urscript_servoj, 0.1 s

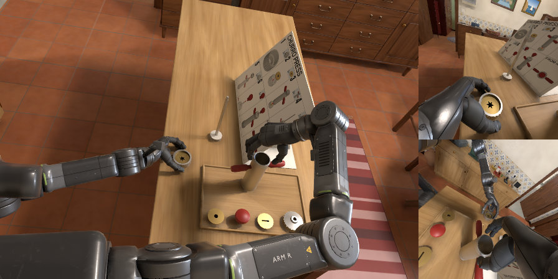R joints 32 77 -17 71 111 -95 -80, 378 -537 162, 0 0 -100, 34 94 0, 54, tips 15 12 125, 24 82 126, 6 81 125, -10 41 66, -21 39 60. L joints 56 -14 -86 54 17 -29 108, 476 -323 19, -7 -76 -64, -100 9 0, 69, tips 15 -4 124, 23 -89 125, 6 -88 125, -9 -40 66, -21 -39 60. Torso joints 339. Base. Camera -114 -191 888, 59 -21 -78, -13 -98 17
servoj([0.5642, 1.3441, -0.3038, 1.2387, 1.9446, -1.6591, -1.3946]) # right
rq_move(111) # right
set_thumb([0.015, 0.012, 0.125]) # right
set_index([0.024, 0.082, 0.126]) # right
set_middle([0.006, 0.081, 0.125]) # right
set_ring([-0.010, 0.041, 0.066]) # right
set_little([-0.021, 0.039, 0.060]) # right
servoj([0.9754, -0.2526, -1.4944, 0.9512, 0.3014, -0.4999, 1.8827]) # left
rq_move(72) # left
set_thumb([0.015, -0.004, 0.124]) # left
set_index([0.023, -0.089, 0.125]) # left
set_middle([0.006, -0.088, 0.125]) # left
set_ring([-0.009, -0.040, 0.066]) # left
set_little([-0.021, -0.039, 0.060]) # left
set_torso([0.339])
set_base([0.000, 0.000, 0.0000])

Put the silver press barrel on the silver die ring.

servoj([0.5350, 1.3380, -0.3033, 1.2326, 1.9454, -1.6352, -1.4148]) # right
rq_move(133) # right
set_thumb([0.015, 0.015, 0.125]) # right
set_index([0.024, 0.076, 0.126]) # right
set_middle([0.006, 0.076, 0.125]) # right
set_ring([-0.010, 0.041, 0.065]) # right
rq_move(92) # left
set_thumb([0.015, -0.008, 0.124]) # left
set_index([0.023, -0.085, 0.125]) # left
set_middle([0.006, -0.083, 0.125]) # left
